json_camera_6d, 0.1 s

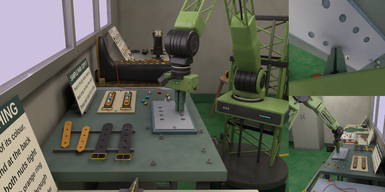R 124 57 1038, 1 95 30, -77 -19 60, 3. Base. Camera 1181, 0 -95 -30
{"arm": {"position": [0.124, 0.057, 1.038], "rotation": [-0.632, 0.239, -0.737, -0.775, -0.187, 0.604], "gripper": 0.003}, "base": [0.000, 0.000, 0.000]}

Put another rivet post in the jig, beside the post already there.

{"arm": {"position": [0.124, 0.057, 1.038], "rotation": [-0.632, 0.239, -0.737, -0.775, -0.187, 0.604], "gripper": 0.018}, "base": [0.000, 0.000, 0.000]}
